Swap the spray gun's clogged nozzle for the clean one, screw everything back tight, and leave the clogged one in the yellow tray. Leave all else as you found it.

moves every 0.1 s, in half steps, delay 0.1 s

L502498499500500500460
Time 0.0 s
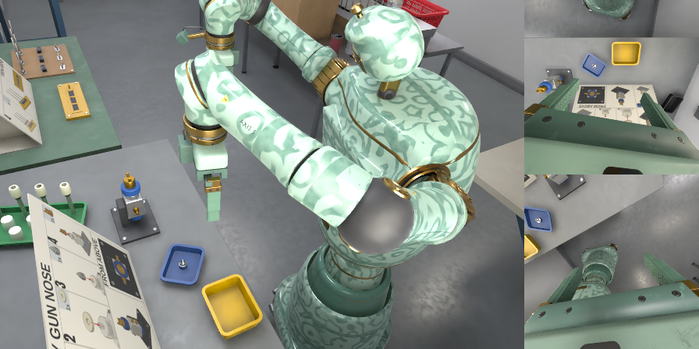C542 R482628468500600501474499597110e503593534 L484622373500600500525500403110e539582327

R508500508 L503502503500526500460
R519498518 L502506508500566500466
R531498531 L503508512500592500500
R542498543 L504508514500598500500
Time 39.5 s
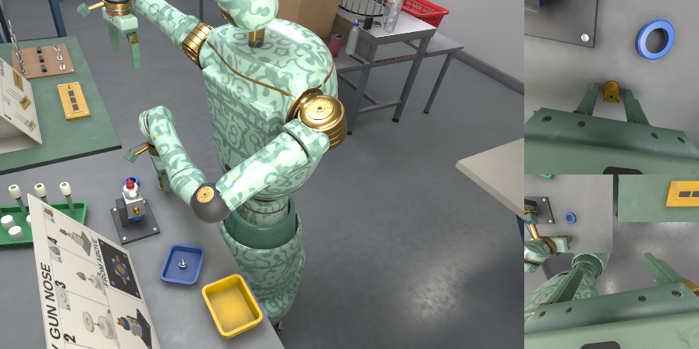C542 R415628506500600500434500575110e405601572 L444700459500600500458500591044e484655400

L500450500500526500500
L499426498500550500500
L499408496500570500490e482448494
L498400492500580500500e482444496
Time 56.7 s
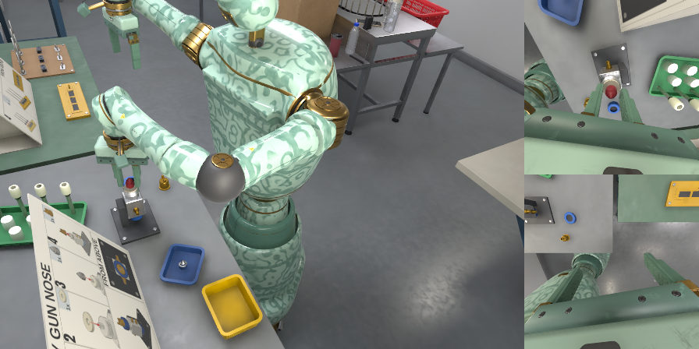C542 R415628506500600500434500575110e405601572 L431669424500600500401500517030e489622381

L501500502500608500500e496544507
L501500502500610500500
L502500499500608500500
L502500499498608501500
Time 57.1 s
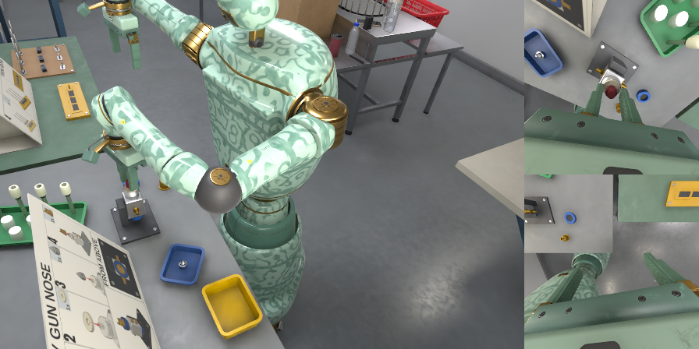C542 R415628506500600500434500575110e405601572 L431669424500600500445500584030e489631382

L500500500498608501500
L501498502500608500500
L501498502500608500500e499510502
L502500501500610500500e499496498
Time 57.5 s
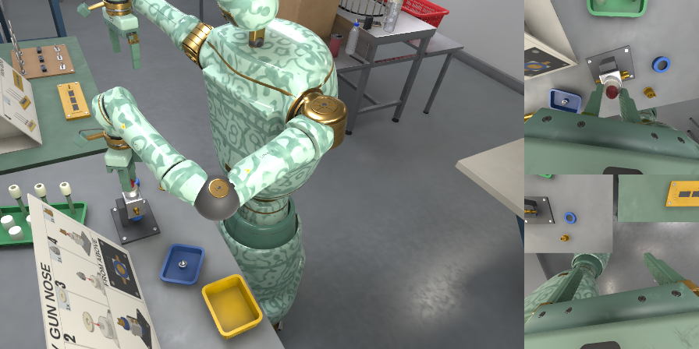C542 R415628506500600500434500575110e405601572 L431669424500600500523500597030e488636384

L502500499500610500500e499496498
L502500499500608500500
L500500500498608501500
L501498502498610501500
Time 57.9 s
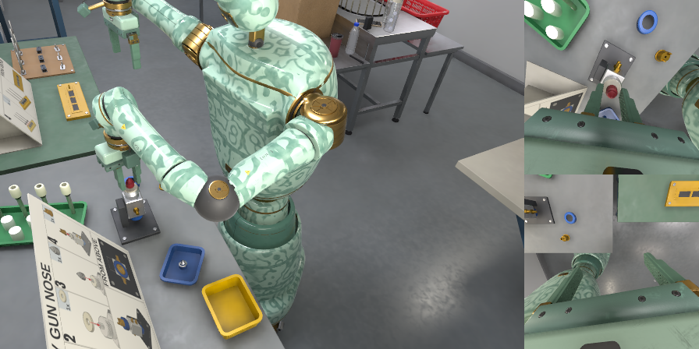C542 R415628506500600500434500575110e405601572 L432669424500600500587500550030e488638385

L501498502499584498500
L500500500500540500500
L502500499500510500500
hold
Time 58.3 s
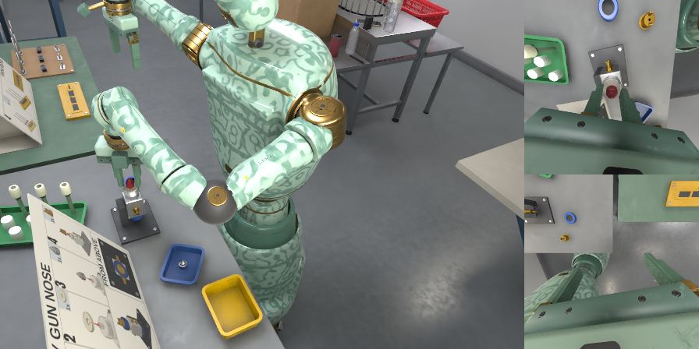C542 R415628506500600500434500575110e405601572 L431669424500600500600500503030e487641386

hold
L500500500500498500470
hold
L501498502500500500500
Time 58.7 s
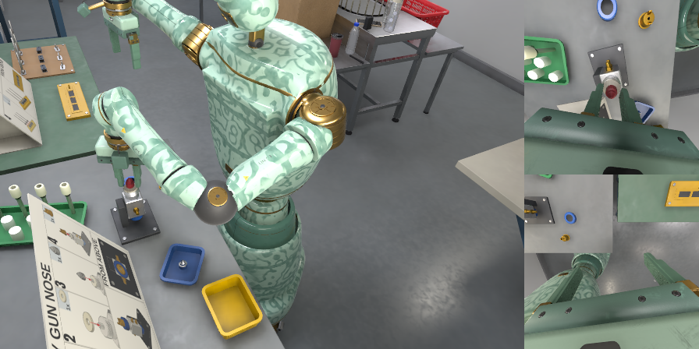C542 R415628506500600500434500575110e405601572 L432669424500600500600500503019e487641386

hold
L501498502500476500500
L501498502500432500500
L500498500500402500500e503472487
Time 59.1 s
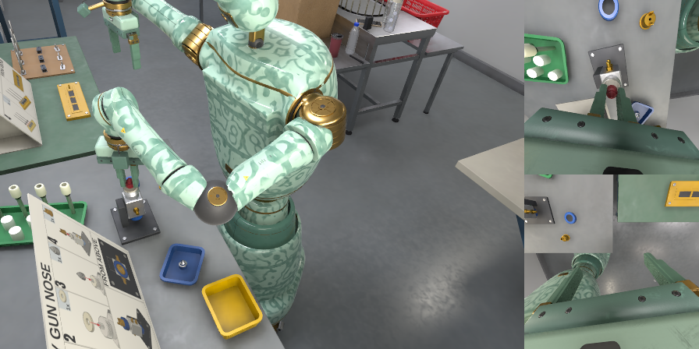C542 R415628506500600500434500575110e405601572 L432669424500600500599500517019e488639385

L500498500500392500500
L500498500500392500500
L500498500501392502500
L500498500500392500500
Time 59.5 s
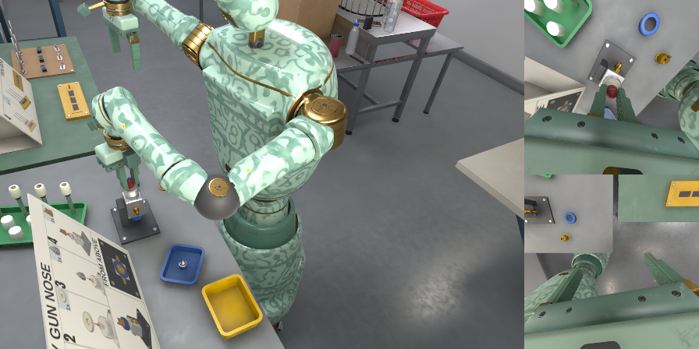C542 R415628506500600500434500575110e405601572 L432669424500600500556500583019e489631382

L500498500500390500500e504462493
L500498500500390500500
L500498500500392500500
L500498500500392500500
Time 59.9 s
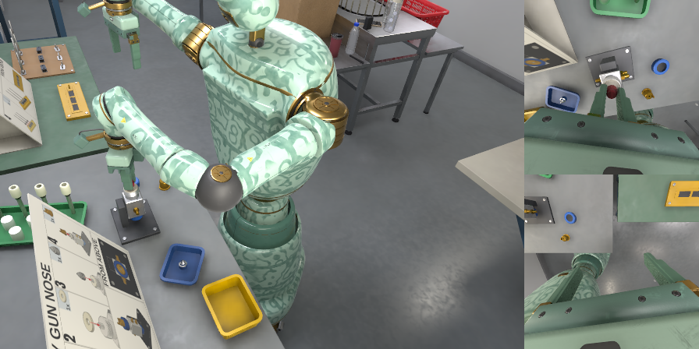C542 R415628506500600500434500575110e405601572 L432669424500600500477500597018e489622381

L500498500500392500500
L500498500500392500500
L500498500500392500500
L500498500500390500500
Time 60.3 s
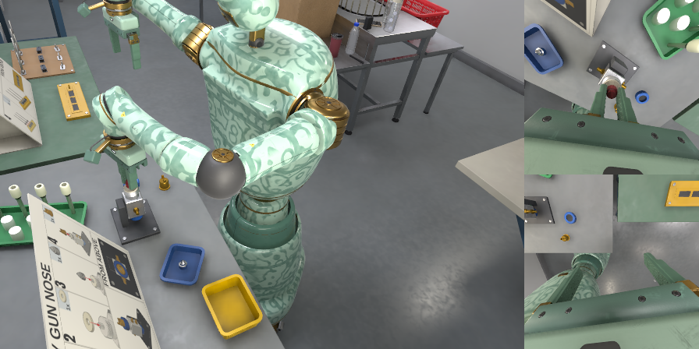C542 R415628506500600500434500575110e405601572 L432669424500600500414500551018e490613381

L500498500500390500500
L500498500500392500500
L500498500500392500500
L500498500500392500500
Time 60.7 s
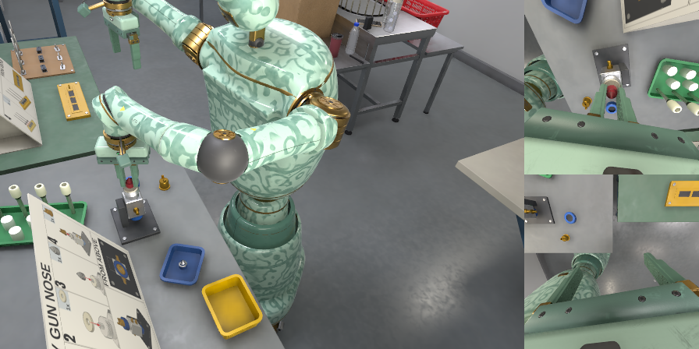C542 R415628506500600500434500575110e405601572 L432669424500600500404500471018e490604382

L500498500500390500500
L500498500500392500500
L500498500500392500500
L500498500500392500500
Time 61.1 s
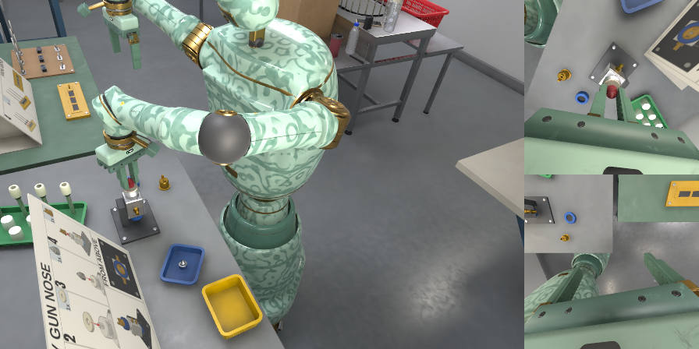C542 R415628506500600500434500575110e405601572 L432669424500600500456500410018e491595386

L500498500500392500500
L500496500500392500500
L500496500500392500500
L500496500500392500500e501472520
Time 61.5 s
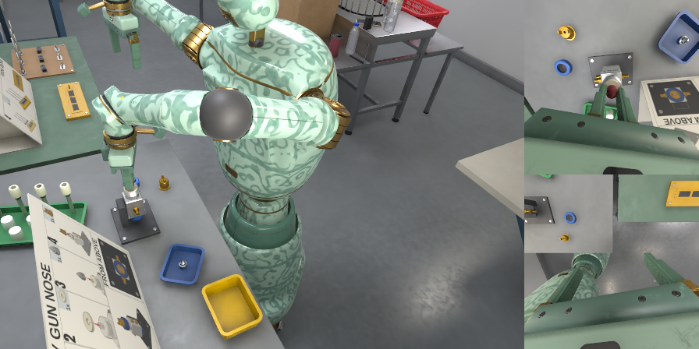C542 R415628506500600500434500575110e405601572 L431669424500600500535500406018e491587391

L500494500500392500500e500492506
L500494500500390500500e502498499
L500494500500390500500e500500500
L500492500498392501500
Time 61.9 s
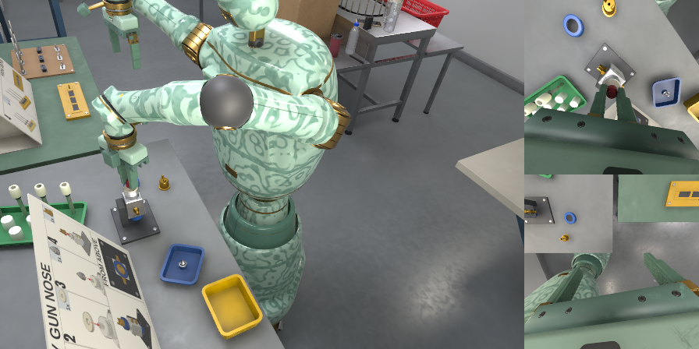C542 R415628506500600500434500575110e405601572 L431668424500600500593500462018e491586392

L501496502500392500500
L501498502500416500500
L502498499500460500500
hold
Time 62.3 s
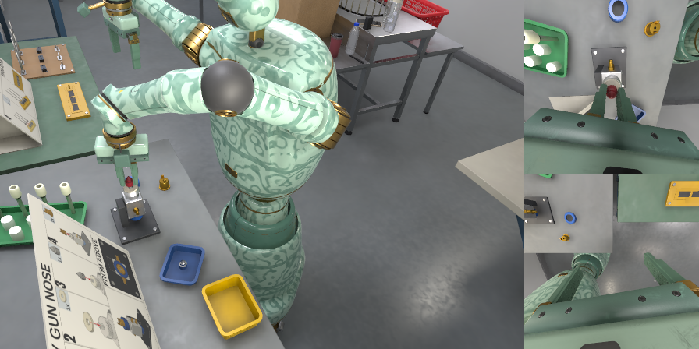C542 R415628506500600500434500575110e405601572 L431668424500600500596500529018e491580397

hold
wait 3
L501500502
hold
hold
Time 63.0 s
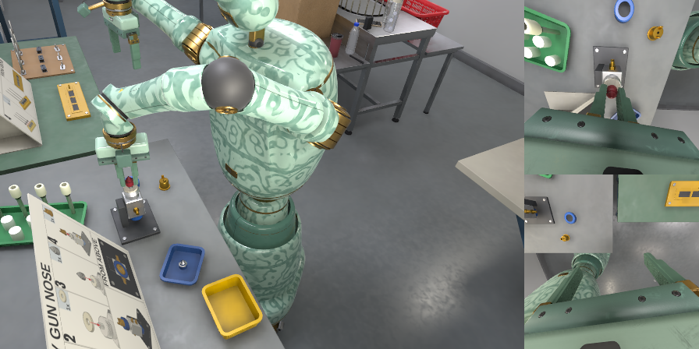C542 R415628506500600500434500575110e405601572 L431668424500600500596500530018e491581397

hold
L502484499
L504468499
L513460493500504500500
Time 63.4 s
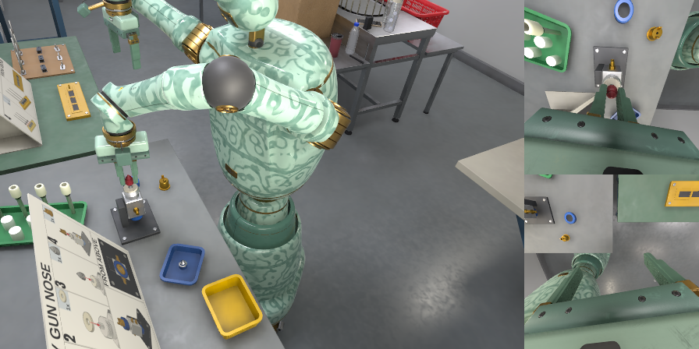C542 R415628506500600500434500575110e405601572 L432664424500600500596500529018e492579397

L524462479500512500500
L541472460500520500500
L560480445500524500500
L572488436499528498500
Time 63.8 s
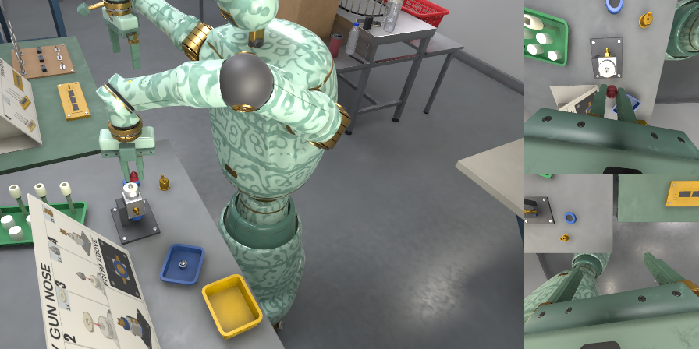C542 R415628506500600500434500575110e405601572 L440658416499600500599501517018e502576389

L579492430499530498500
L579496430499530498500
L578498428499532498500
L578500428499532498500
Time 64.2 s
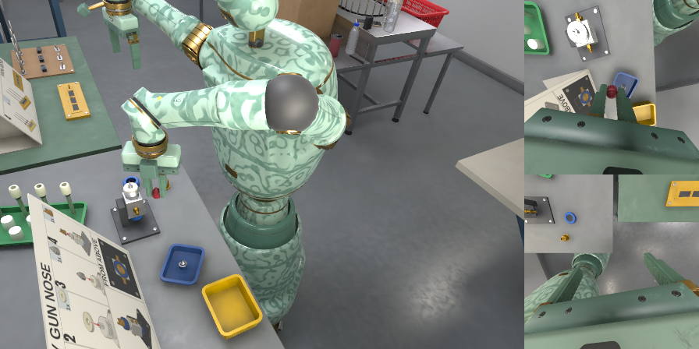C542 R415628506500600500434500575110e405601572 L456657401499600500600501494018e521578376

L580502427499530498500
L581500429498530499500
L579500430498532499500e598554458
L578504428499532498500
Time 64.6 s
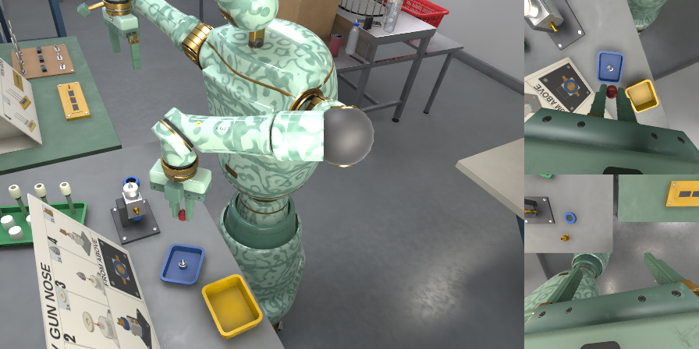C542 R415628506500600500434500575110e405601572 L473657386499600500596501471018e542586366

L578512426499530498500
L577522430499530498500
L574534435498530499500
L565554441498530499500
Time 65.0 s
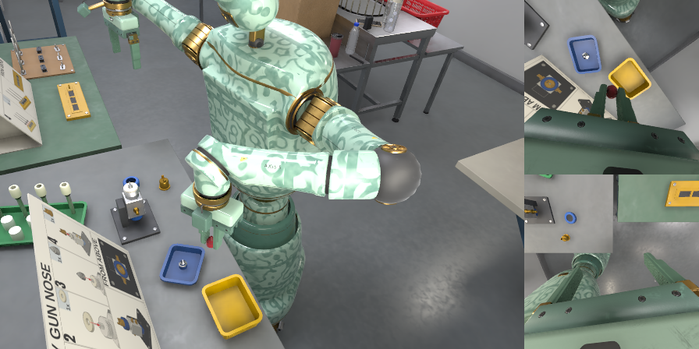C542 R415628506500600500434500575110e405601572 L490662371499600500586501450018e562599363

L555568450499530498500
L540574465499528498500e534560497
L525572477498524499500
L513562488498520499500
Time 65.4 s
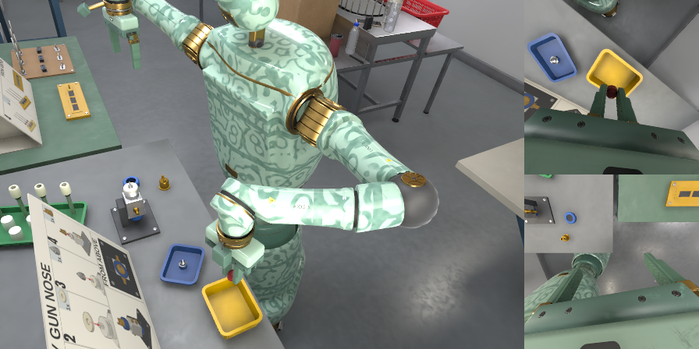C542 R415628506500600500434500575110e405601572 L499677363500600500574500433018e571611363

L507548496500514500500
L504534499500510500500
L502522499500506500500
L500510500
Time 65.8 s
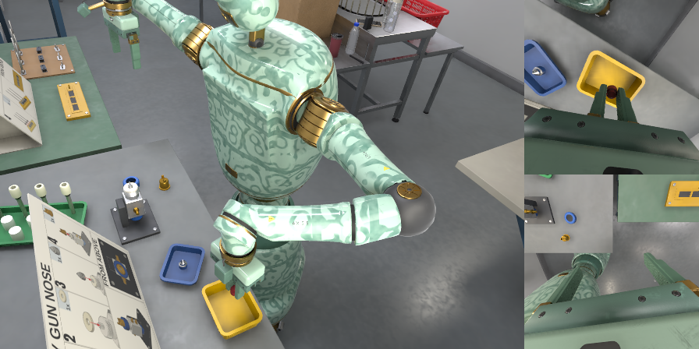C542 R415628506500600500434500575110e405601572 L499685363500600500568500427018e570614362

hold
hold
L502516501
L502536499
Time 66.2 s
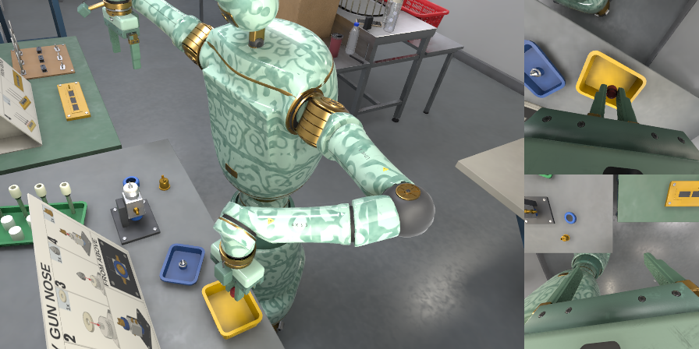C542 R415628506500600500434500575110e405601572 L499687363500600500568500427018e570615362

L500550500
L500554500499502502500
L500546500
L500532500
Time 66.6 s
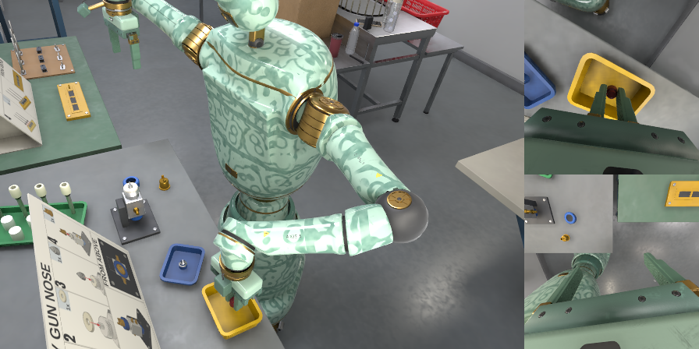C542 R415628506500600500434500575110e405601572 L499698362500600500568500426018e568618361

L501520502
L501514502
hold
L502504499
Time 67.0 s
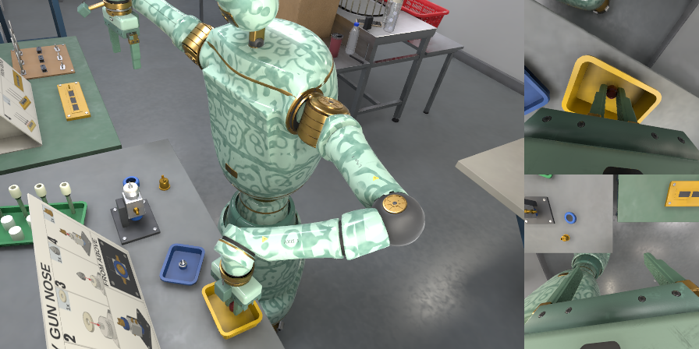C542 R415628506500600500434500575110e405601572 L499701363499600500567500426018e567619361

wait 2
L502504499500498500512
hold
L500502500500500500500
hold
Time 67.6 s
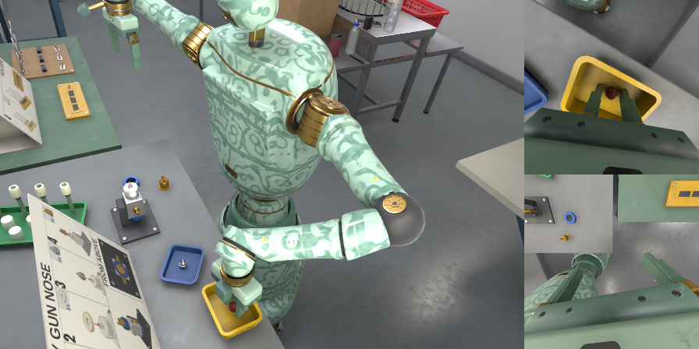C542 R415628506500600500434500575110e405601572 L500702362499600500568500427030e567619361

L500496500
L500482500500502500500
L500462500500504500503
L499438502500510500500
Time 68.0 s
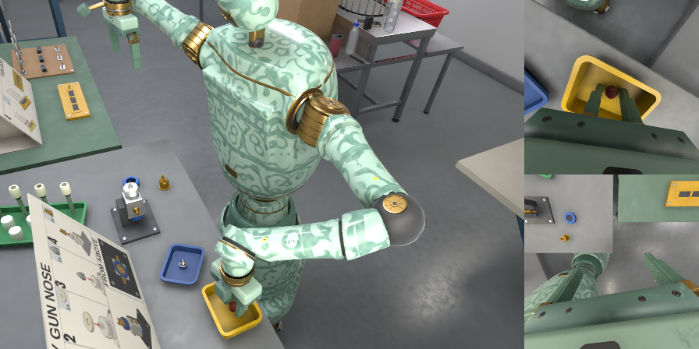C542 R415628506500600500434500575110e405601572 L499699362499600500567500426030e568618361

L494422508500516500500
L479424522499518498500
L460436537499518498500e461462492
L440456553500518500500e435458488
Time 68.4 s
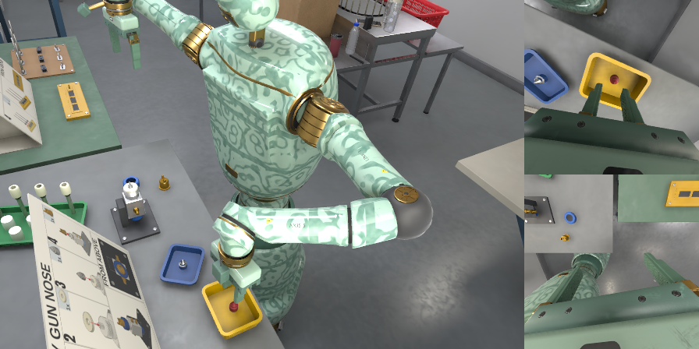C542 R415627506500600500434500575110e405601572 L496684366499600499558500419033e566612361

L428474564502520499500
L423492570502522499500
L424506572500520500500
L434522563500518500500
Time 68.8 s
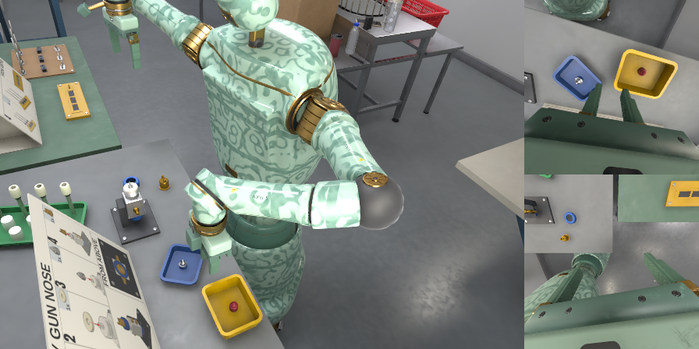C542 R415628506500600500434500575110e405601572 L481679379500600500546500411033e545606359

L443534552501518502500
L464542534502514501500
L480542520501510502500
L492534508501508502500
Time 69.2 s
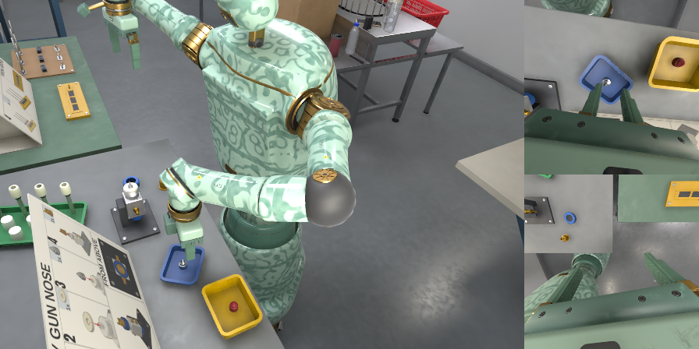C542 R415628506500600500434500575110e405601572 L470687389501600500535500406033e532610360

L497522503
L498510501
L500504500
hold
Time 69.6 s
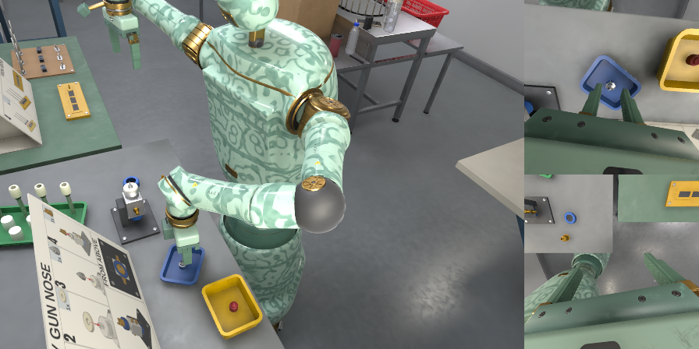C542 R415628506500600500434500575110e405601572 L469691389500600500532500405033e531612360

hold
hold
L494510500
L489522499
L492532500500502500500
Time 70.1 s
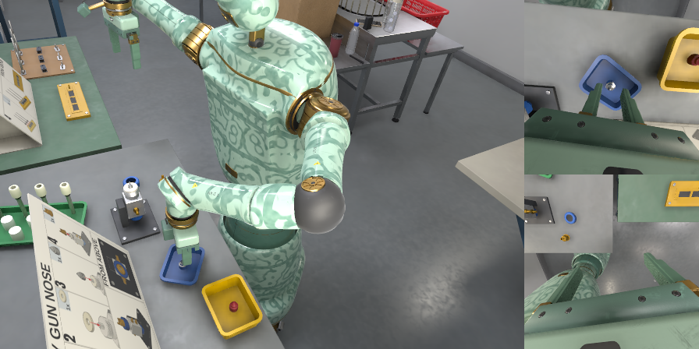C542 R415628506500600500434500575110e405601572 L468693389500600500533500405033e530613360

L498536501
L502532499
L502524499500500500490
L500516500
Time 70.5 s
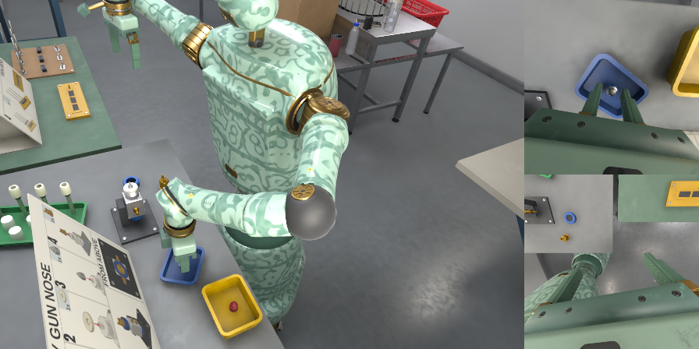C542 R415628506500600500434500575110e405601572 L468700389500600500532500405031e528617360

L500510500
hold
hold
L501500502500500500477
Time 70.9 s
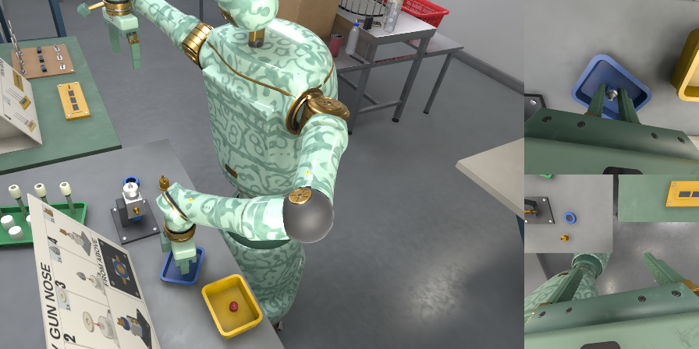C542 R415628506500600500434500575110e405601572 L468702389500600500532500405023e528618360

hold
hold
hold
L502482499
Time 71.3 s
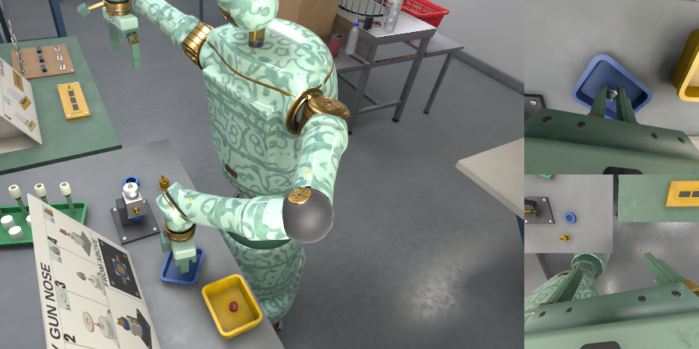C542 R415628506500600500434500575110e405601572 L467702389500600500532500405018e528618360

L500464500500496500500
L501440502500482500500
L499422502500464500500
L493408506500450500500
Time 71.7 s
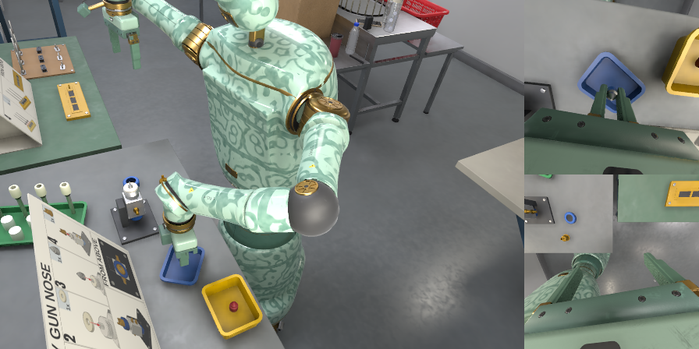C542 R415628506500600500434500575110e405601572 L467690389500600500544500410018e530611360

L488402511500442500500
L483402521500440500500
L475406529500440500500
L461416539502438499500
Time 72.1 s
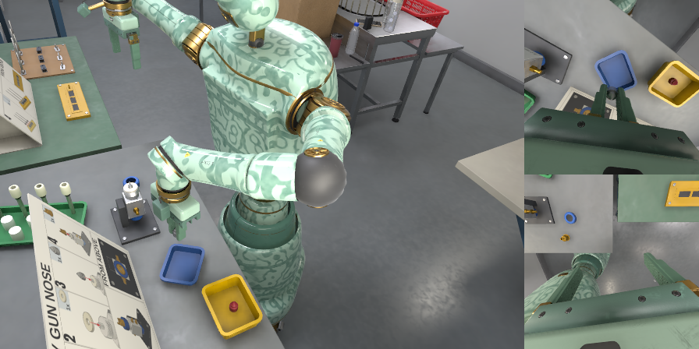C542 R415628506500600500434500575110e405601572 L464669393499600499579500438018e528595364

L449432551502438499500e445430550
L438454562500440500500e431436560
L431472568500440500500
L431488568501440502500
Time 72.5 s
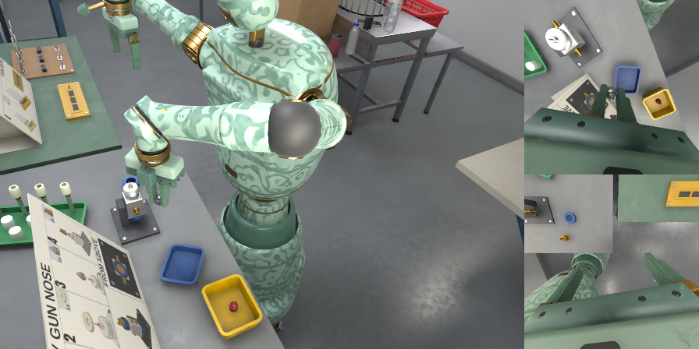C542 R415628506500600500434500575110e405601572 L451659406501600499598499480018e513582377

L433498567501442502500
L438502562501448502500
L444506556501456502500
L456510545501464502500
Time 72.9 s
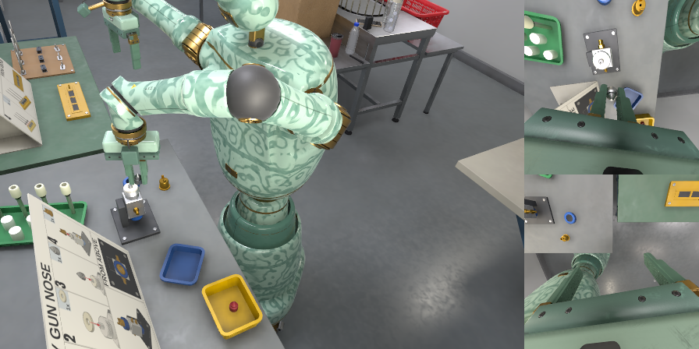C542 R415628506500600500434500575110e405601572 L437659419501600499598500519018e498578391

L467510533501472502500
L480510520501480502500
L490510509501488502500
L497508503500494500500
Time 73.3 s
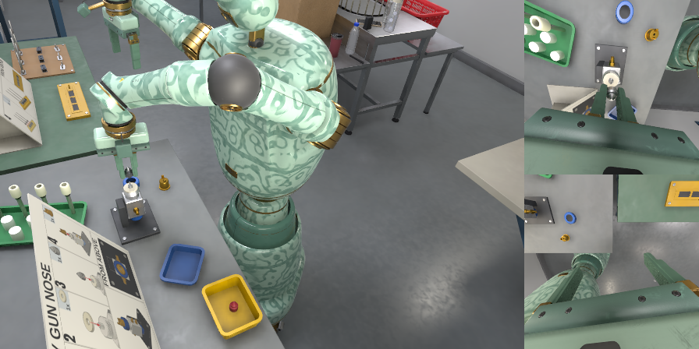C542 R415628506500600500434500575110e405601572 L432661424500600500594500535018e493579396

L501504502500498500500
hold
hold
hold
hold
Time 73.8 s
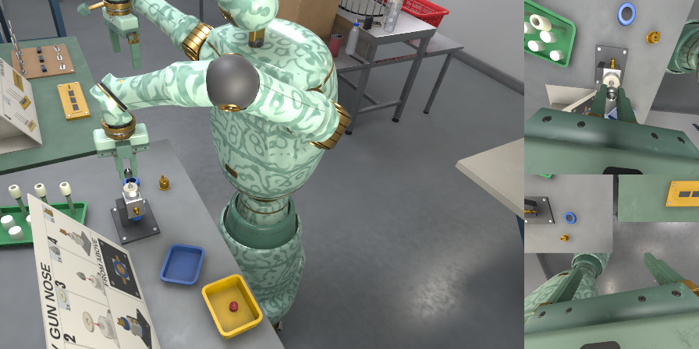C542 R415628506500600500434500575110e405601572 L432662424500600500593500536018e493579396

L500510500
L500520500
L500524500
L500522500
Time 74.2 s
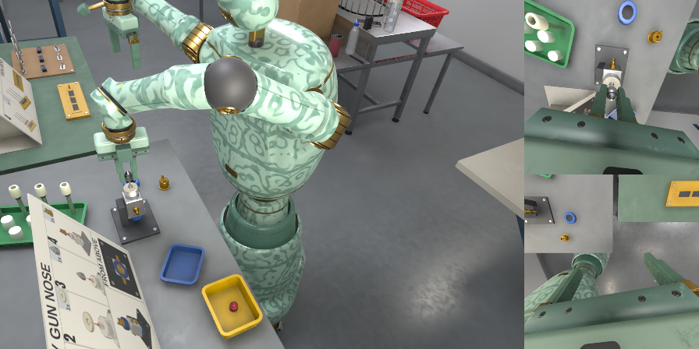C542 R415628506500600500434500575110e405601572 L431665424500600500593500536018e491581396

L500518500
L500514500
L500510500
L502508501
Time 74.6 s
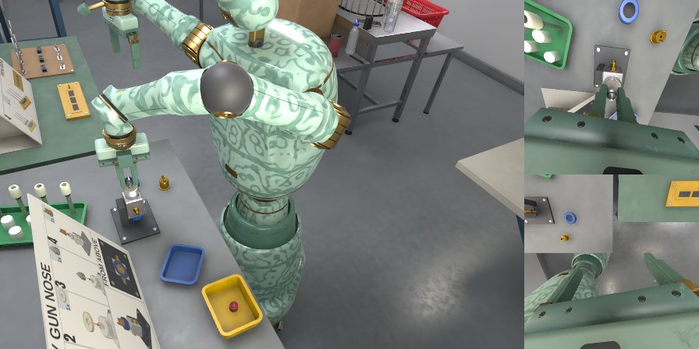C542 R415628506500600500434500575110e405601572 L431669424500600500593500536018e490582396

hold
L500502500
hold
hold
L500502500
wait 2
L500504500500546500500
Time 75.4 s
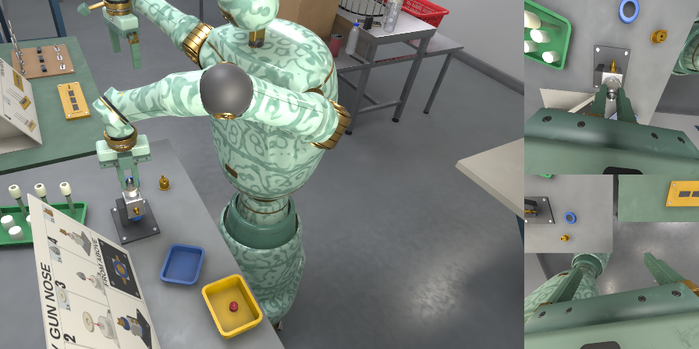C542 R415628506500600500434500575110e405601572 L431670424500600500593500536018e490583396

L500504500500592500500
L500504500500610500500
L500502500500610500500
L500502500500610500500
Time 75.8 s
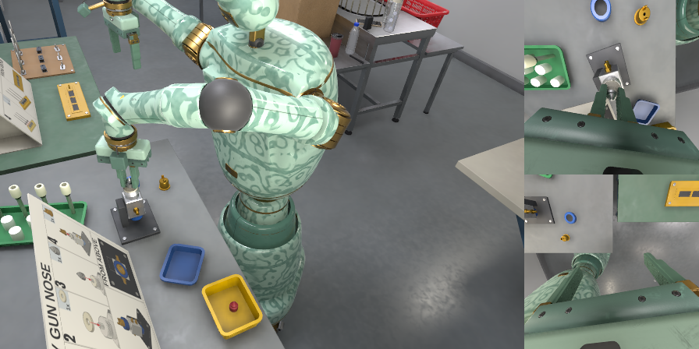C542 R415628506500600500434500575110e405601572 L432670424500600500596500473018e491591389

L500502500500610500500
L500502500500612500500
L500502500500612500500
L500502500500612500500
